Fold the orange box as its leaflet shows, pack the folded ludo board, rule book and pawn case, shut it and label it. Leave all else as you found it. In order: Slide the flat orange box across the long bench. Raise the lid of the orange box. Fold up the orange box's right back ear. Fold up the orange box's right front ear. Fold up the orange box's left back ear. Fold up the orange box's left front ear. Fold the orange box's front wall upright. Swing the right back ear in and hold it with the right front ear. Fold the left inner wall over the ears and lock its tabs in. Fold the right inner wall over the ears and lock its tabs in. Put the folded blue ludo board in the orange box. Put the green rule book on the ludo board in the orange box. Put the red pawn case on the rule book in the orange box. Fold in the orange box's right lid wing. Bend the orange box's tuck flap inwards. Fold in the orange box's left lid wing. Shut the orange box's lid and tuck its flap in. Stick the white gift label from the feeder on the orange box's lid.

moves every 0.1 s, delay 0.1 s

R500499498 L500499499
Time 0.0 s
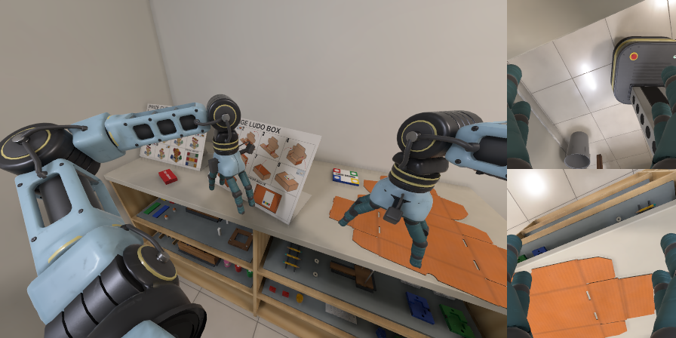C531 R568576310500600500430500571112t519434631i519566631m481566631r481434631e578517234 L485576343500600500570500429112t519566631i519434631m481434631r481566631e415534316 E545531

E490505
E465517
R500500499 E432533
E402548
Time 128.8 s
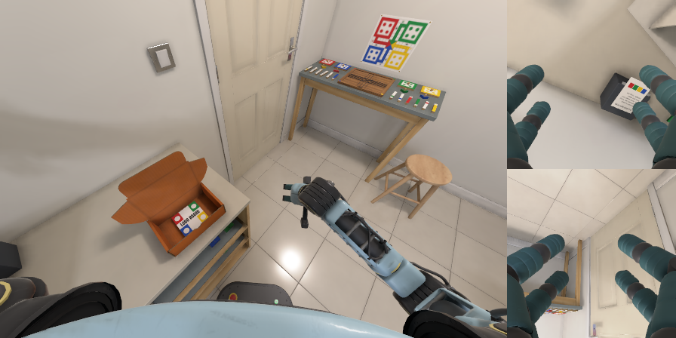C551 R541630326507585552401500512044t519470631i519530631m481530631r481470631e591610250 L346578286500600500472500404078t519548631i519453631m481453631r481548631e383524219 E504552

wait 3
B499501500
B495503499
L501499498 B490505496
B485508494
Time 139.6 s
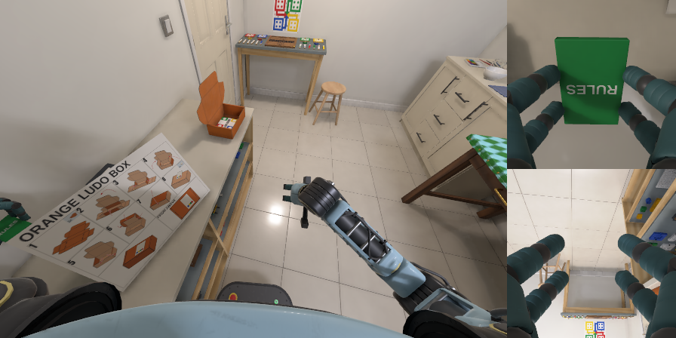C551 R541630326507585552401501512044t519470631i519530631m481530631r481470631e591610250 L337607293498600501471500404049t519533631i519467631m481467631r481533631e377533229 E504552

L525443525503507505500
L530447531504508506500
L535453534505509506500
L540458535506509506500e498502507
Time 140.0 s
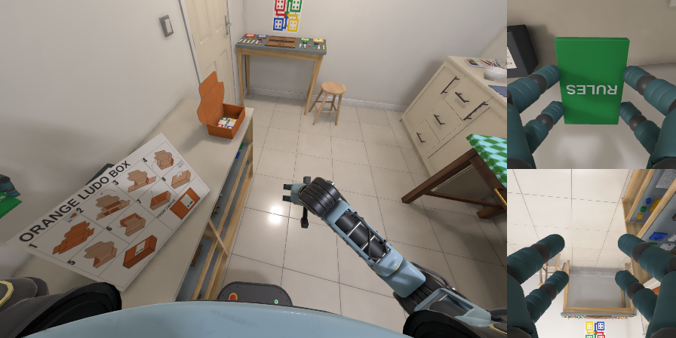C551 R541630326507585552401501512044t519470631i519530631m481530631r481470631e591610250 L346588303491599505463502407049t519533631i519467631m481467631r481533631e378530228 E504552

L545466536506509505500
L550472535507509504500
L555480534507509502500
L558487532507509501500
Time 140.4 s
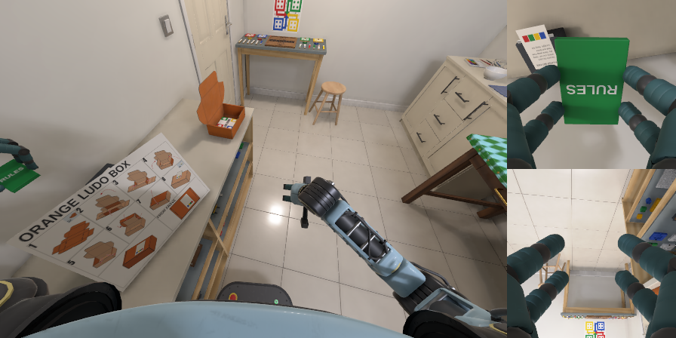C551 R541630326507585552401501512044t519470631i519530631m481530631r481470631e591610250 L362578315486598514453506412049t519533631i519467631m481467631r481533631e377532232 E504552

L560493531506509500500
L561496530506508500500
L562498530506508499500
L562499529507508499500
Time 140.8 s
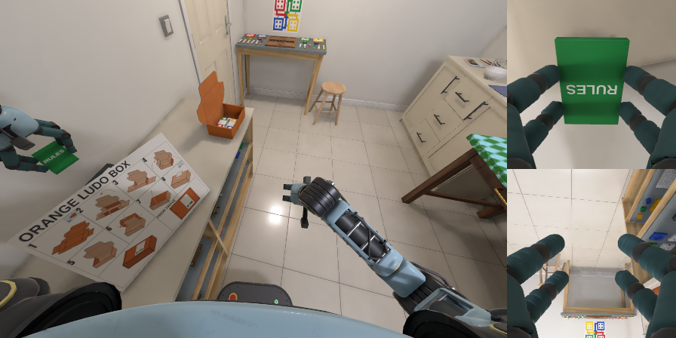C551 R541630326507585552401501512044t519470631i519530631m481530631r481470631e591610250 L383576326487597522444511418049t519533631i519467631m481467631r481533631e375537241 E504552

L562499529507508499500
L561499529506508500500
L562500529506508499500e512555562
L562501528505508499500e519547560
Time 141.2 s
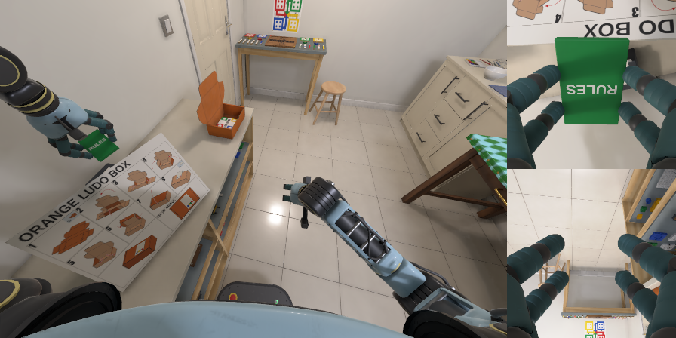C551 R541630326507585552401501512044t519470631i519530631m481530631r481470631e591610250 L404576336490595529437517424049t519533631i519467631m481467631r481533631e376554259 E504552

L563504526504508499500e523532554
L564508523502508499500e524519548
L564512520501509499500e526511544
L563516518499509499500e526505540
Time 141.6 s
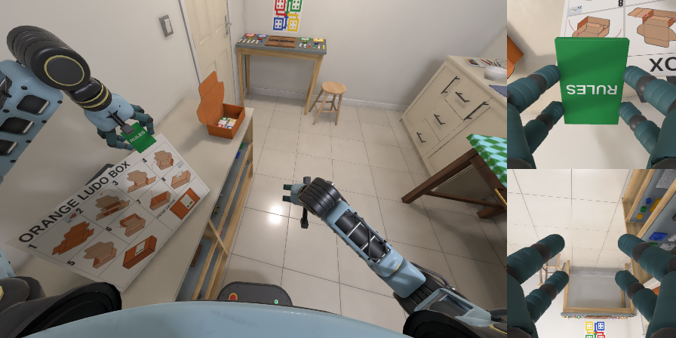C551 R541630326507585552401501512044t519470631i519530631m481530631r481470631e591610249 L425579345494594533430520431049t519533631i519467631m481467631r481533631e384563276 E504552

L562520515497509498500e527504537
L561523514496508498500e530507535
L561526512495508498500
L560527511494508497500
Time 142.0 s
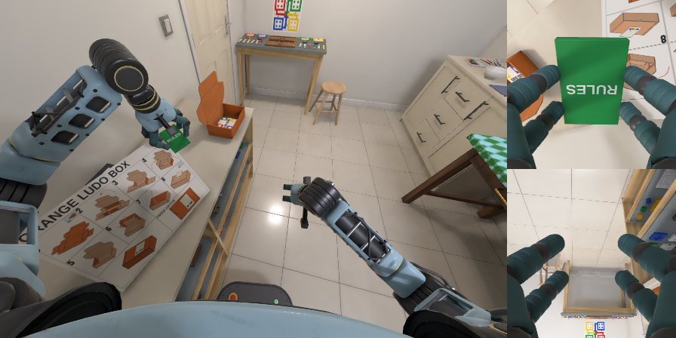C551 R541630326507585552401501512044t519470631i519530631m481530631r481470631e591610249 L446586350498596529424518437049t519533631i519467631m481467631r481533631e395565289 E504552

L558531510494508497500
L555536509493508498500
L549543507492508499500
L542551504491507500500
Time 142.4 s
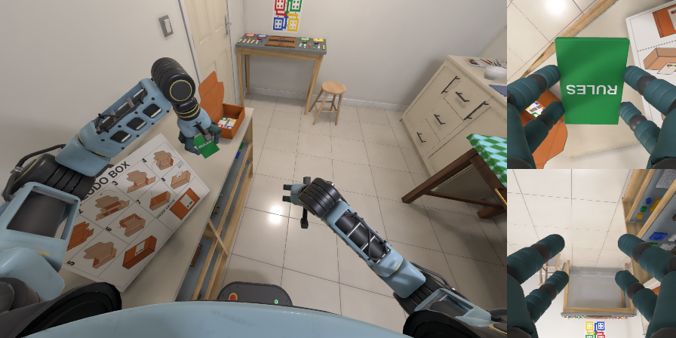C551 R541630326507585552401501512044t519470631i519530631m481530631r481470631e591610249 L466598354502598520419514443049t519533631i519467631m481467631r481533631e408570298 E504552

L534557502490506500500
L525562499490505501500
L519565498489505502500
L516566497489505503500
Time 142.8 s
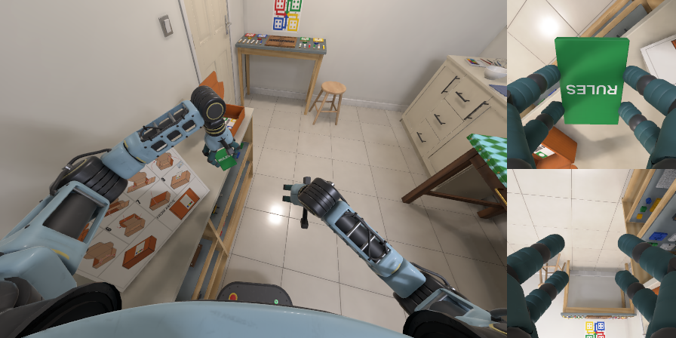C551 R541630325507585552401500512044t519470631i519530631m481530631r481470631e591610249 L476618354502600508415506448049t519533631i519467631m481467631r481533631e418577300 E504552

L511555497491504502500
L506534497
hold
hold
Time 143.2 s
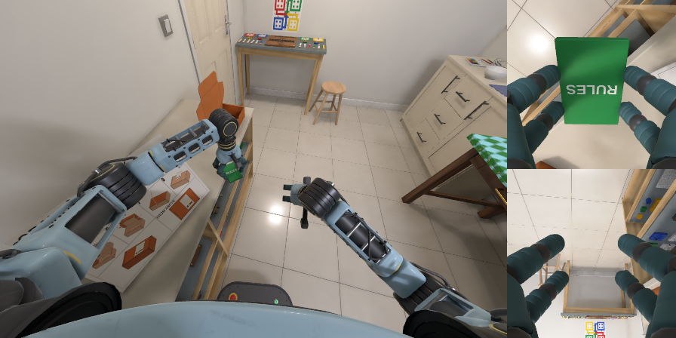C552 R541630325507585552401500512044t519470631i519530631m481530631r481470631e590610249 L480632353500600500413500451049t519533631i519467631m481467631r481533631e424581300 E504552

hold
hold
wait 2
L499500499
hold
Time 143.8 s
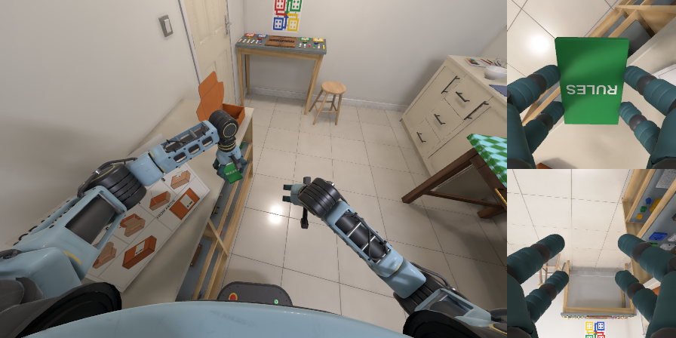C551 R541630325507585552401500512044t519470631i519530631m481530631r481470631e591610249 L479632353500600500413500451049t519533631i519467631m481467631r481533631e424581300 E504552

L499500499
L499500499
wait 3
B501499501
B504496503
B509492507
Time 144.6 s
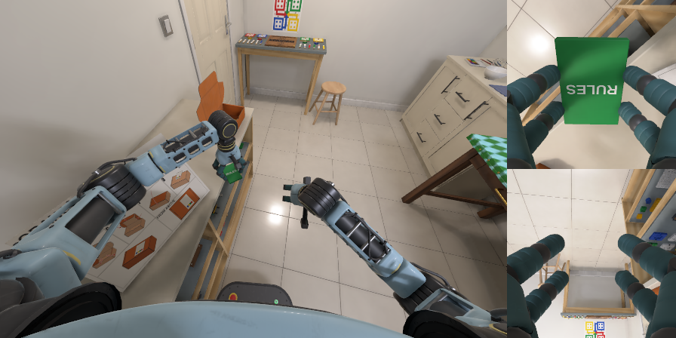C551 R541630326507585552401500512044t519470631i519530631m481530631r481470631e591610250 L479633353500600500413500451049t519533631i519467631m481467631r481533631e424581301 E504552

B514487511
B519483515
B524479519
B528476522
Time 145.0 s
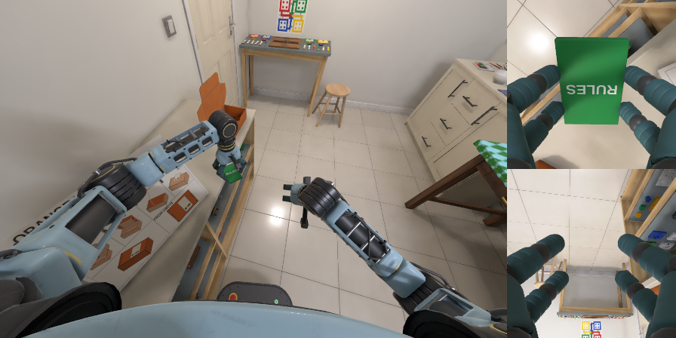C551 R541630326507585552401500512044t519470631i519530631m481530631r481470631e592610252 L479633354500600500413500451049t519533631i519467631m481467631r481533631e425581302 E504552

B532472525
B536469528
B540466531
B543463533
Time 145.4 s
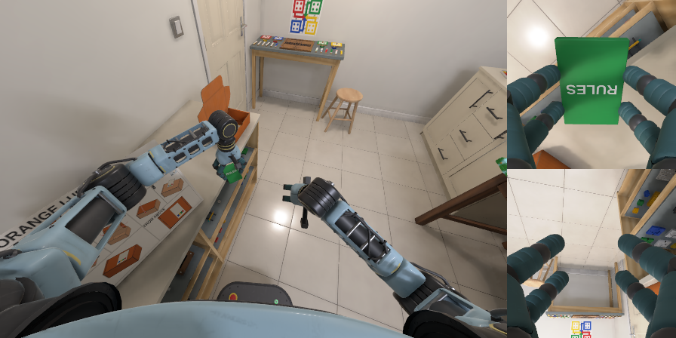C551 R541630326507585552401500512044t519470631i519530631m481530631r481470631e593610253 L479633354500600500413500451049t519533631i519467631m481467631r481533631e425581302 E504552

B546460536
B548458538
B550457539
B553455540
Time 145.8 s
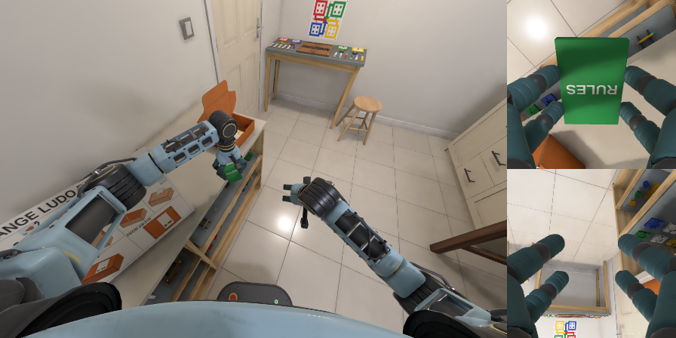C551 R541630326507585552401500512044t519470631i519530631m481530631r481470631e593610253 L479633354500600500413500451049t519533631i519467631m481467631r481533631e425581302 E504552

B554454542
B555454543
B555453543
B555453542
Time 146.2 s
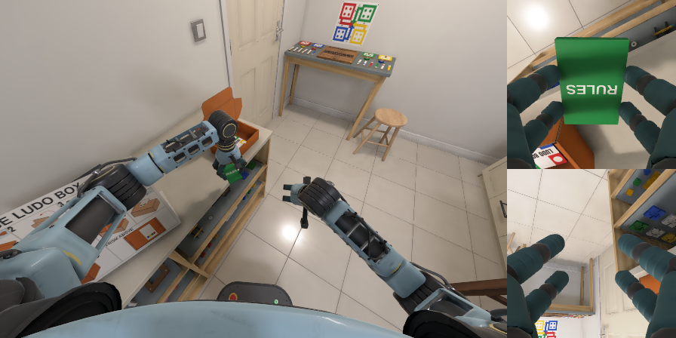C551 R541630326507585552401500512044t519470631i519530631m481530631r481470631e593610254 L479633353500600500413500451049t519533631i519467631m481467631r481533631e425581302 E504552

B555454542
B554454542
B553455541
B551457539
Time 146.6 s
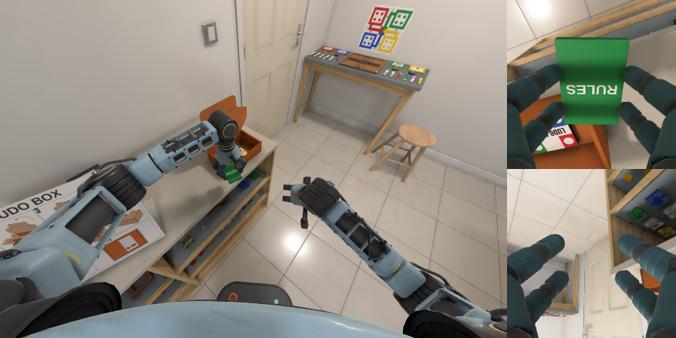C551 R541630325507585552401500512044t519470631i519530631m481530631r481470631e593610253 L479633353500600500413500451049t519533631i519467631m481467631r481533631e425581302 E504552

B549459537
B546461536
B543463534
B539466531
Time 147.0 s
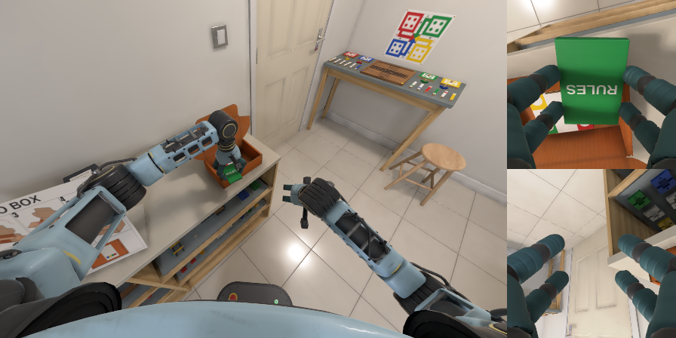C552 R540630325507585552401500512044t519470631i519530631m481530631r481470631e592610252 L479633353500600500413500451049t519533631i519467631m481467631r481533631e424581301 E504552

B535469528
B531472525
B528475522
B524479518
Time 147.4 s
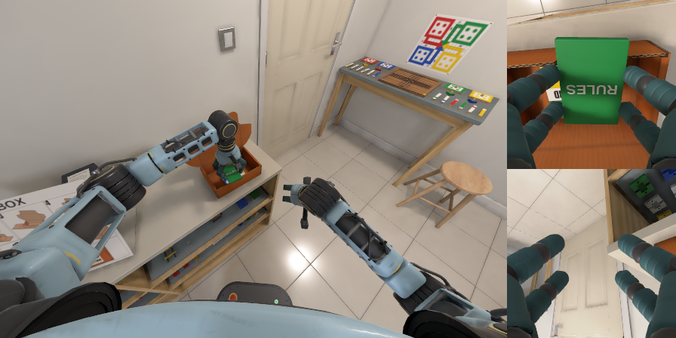C552 R540630325507585552401500512044t519470631i519530631m481530631r481470631e591610251 L479633353500600500413500451049t519533631i519467631m481467631r481533631e424581301 E504552

B519484514
B514488511
B509492508
B504496504
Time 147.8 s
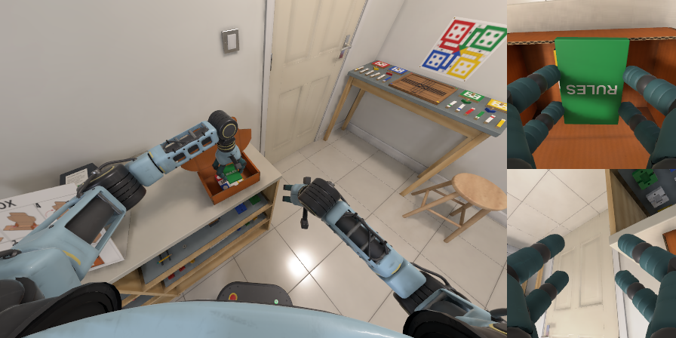C552 R540630325507585552401500512044t519470631i519530631m481530631r481470631e590610249 L479633353500600500413500451049t519533631i519467631m481467631r481533631e423581300 E504552

hold
hold
hold
hold
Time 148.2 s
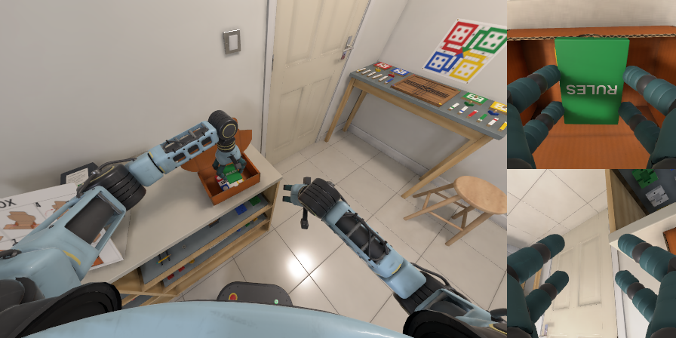C551 R541630325507585552401500512044t519470631i519530631m481530631r481470631e591610249 L479632353500600500413500451049t519533631i519467631m481467631r481533631e424581300 E504552

hold
hold
hold
L492509511500499500500
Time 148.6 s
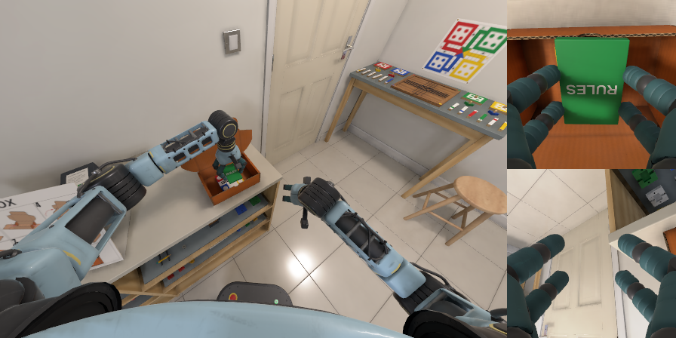C551 R541630325507585552401500512044t519470631i519530631m481530631r481470631e591610249 L479633353500600500413500451049t519533631i519467631m481467631r481533631e424581300 E504552

L486520522500497500500
L485531523
L489537516
L494539507501499500500
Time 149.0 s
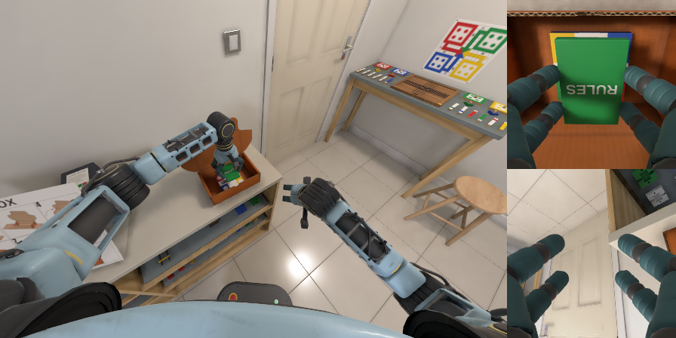C551 R541630325507585552401500512044t519470631i519530631m481530631r481470631e591610249 L475640360500600499414500449049t519533631i519467631m481467631r481533631e427582301 E504552

L498537502
L499530500
L500522499
L500512499
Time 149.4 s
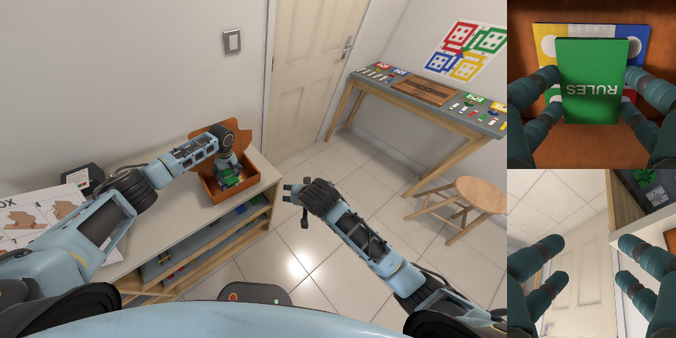C551 R541630325507585552401500512044t519470631i519530631m481530631r481470631e591610249 L474652361500600500415500448049t519533631i519467631m481467631r481533631e430585300 E504552

hold
hold
hold
L499500499t500493499i500513497m500514497r500487497
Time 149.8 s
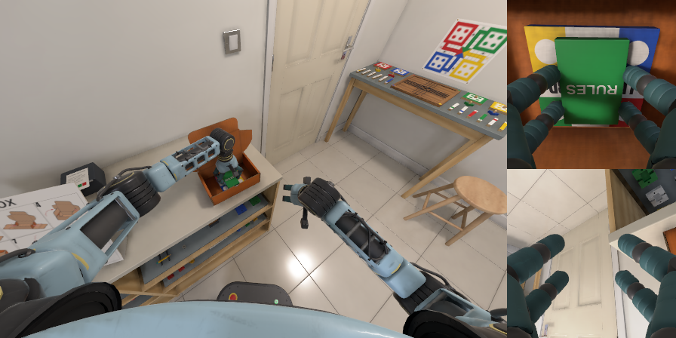C551 R541630325507585552401500512044t519470631i519530631m481530631r481470631e591610249 L474654361500600500415500448050t519533631i519467631m481467631r481533631e431586299 E504552

Lt500498500i500505499m500505499r500496499
Lt500501500i500499500m500499500r500501500
L500500499t500503500i500497500m500497500r500503500
Lt500505500i500495500m500495500r500505500
Lt500509500i500491500m500490500r500509500
Lt500506500i500493500m500490500r500507500
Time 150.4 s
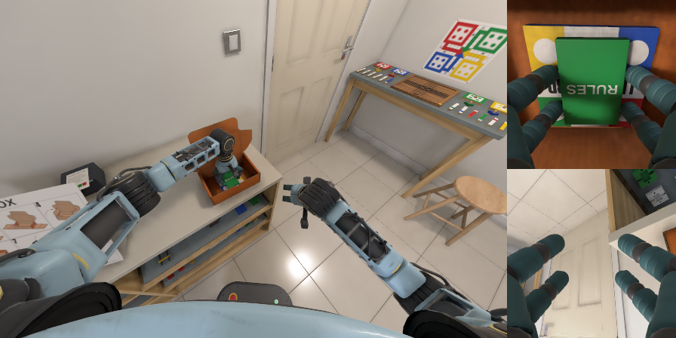C551 R541630325507585552401500512044t519470631i519530631m481530631r481470631e591610249 L474655361500600500415500448058t519538631i519463631m481464631r481537631e431586299 E504552

Lm500491500r500504500
L500497499m500495500
L500483499m500501500
L500467499
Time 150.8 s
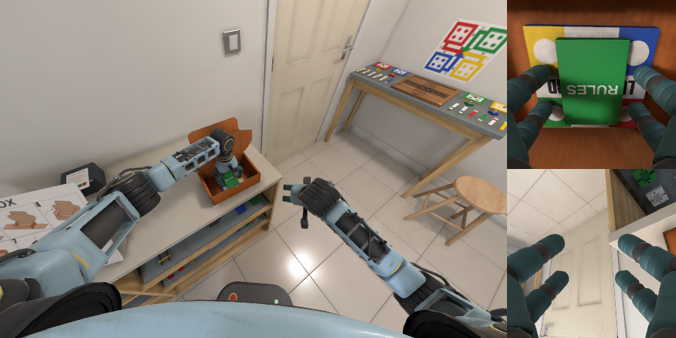C551 R541630325507585552401500512044t519470631i519530631m481530631r481470631e591610249 L474654361500600500415500448068t519542631i519458631m481454631r481542631e430586299 E504552

L500455498
L500454498
L499467498m500501500
hold
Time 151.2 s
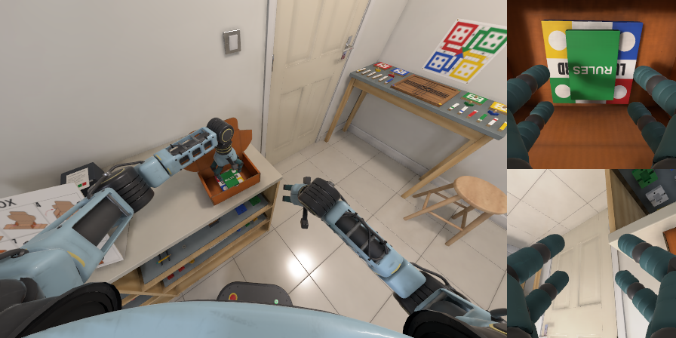C551 R541630325507585552401500512044t519470631i519530631m481530631r481470631e591610249 L474640361500600501415501448068t519542631i519458631m481457631r481543631e426582301 E504552

hold
hold
hold
R506495502492500501500 L491489484500498500500t500504500i500496500m500497500r500504500
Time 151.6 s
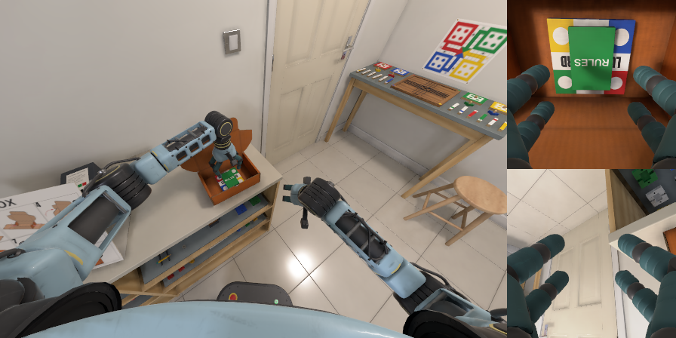C551 R541630325507585552401500512044t519470631i519530631m481530631r481470631e591610249 L474638361500600500415500448068t519542631i519458631m481457631r481543631e426581301 E504552

R512490505485499501500 L482478469500496500500e464498488
R516486508480498502500 L474471458500494500500r500503500
R516485508478498502500 L471469454499493500500
R517485509477498502500e495486536 L471469453499493500500
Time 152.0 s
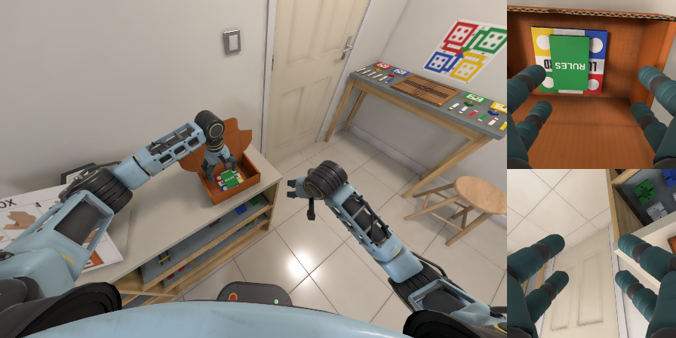C551 R546627327504594534401501511044t519470631i519530631m481530631r481470631e589608257 L467630350500600501418501443076t519546631i519454631m481454631r481546631e412581295 E504552

R517486509477498502500e501479538 L471468454499493500500
R517486509477498502500e514467540 L471468454499493500500
R517486508478499502500e521460537 L471468454498493500500
R513489505485499502500e517468526 L472469453498493500500
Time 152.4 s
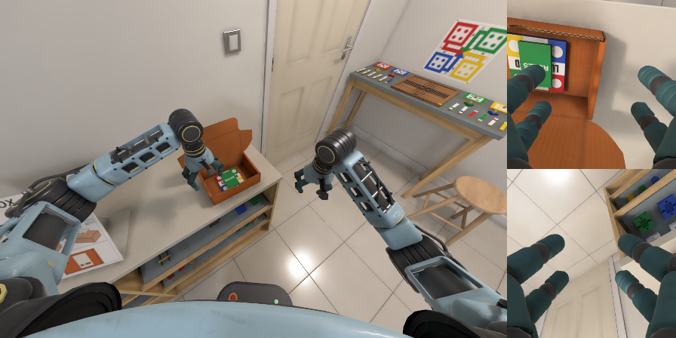C551 R551623330501600507400501508044t519470631i519530631m481530631r481470631e592599270 L457619334501600501423502436076t519546631i519454631m481454631r481546631e398578286 E504552

R507493501492500501500e509482513 L472469453498493501500
R502497499 L472468453499493501500
L473469455499494501500
L481479468499496500500
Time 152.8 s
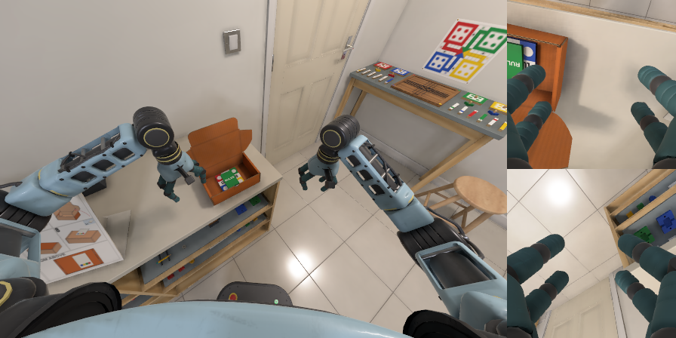C551 R553621331500600500400500508044t519470631i519530631m481530631r481470631e595594273 L448608319500600501428501430076t519546631i519454631m481454631r481546631e386571276 E504552

L490489483
hold
hold
hold
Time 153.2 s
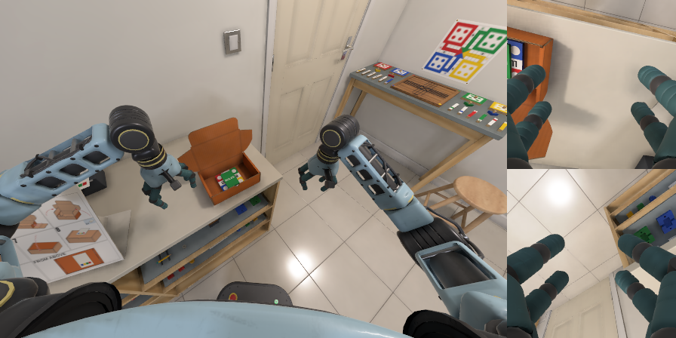C551 R553621331501600500400501508044t519470631i519530631m481530631r481470631e595594273 L445605315500600500429501429076t519546631i519454631m481454631r481546631e383568273 E504552

hold
hold
hold
R501500498 L501499498
hold
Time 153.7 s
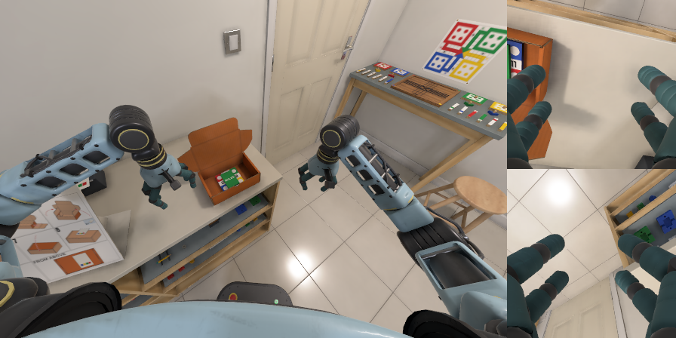C551 R553621331501600500400501508044t519470631i519530631m481530631r481470631e595594273 L445605315500600500429500429076t519546631i519454631m481454631r481546631e383568273 E504552

hold
R501499499
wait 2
B500502503
B498508511
